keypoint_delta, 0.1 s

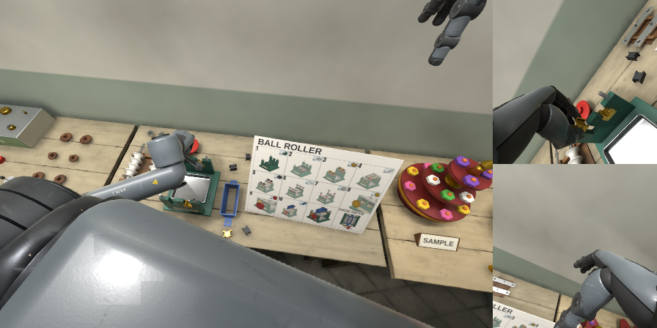R 289 169 326, 0 100 1, 37 -1 93, 96, tips 17 -13 122, 29 106 123, 6 107 125, -18 107 121. L -218 607 390, -29 95 6, -20 0 -98, 11, tips 16 -32 123, 25 -60 125, 6 -59 124, -14 -43 56. Base. Head 22 60. Camera 1548, 0 87 50, 100 0 0

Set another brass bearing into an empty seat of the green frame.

R500500500t500500500 L501506500502499510498499490t504479492i499513495m500507497r500500500
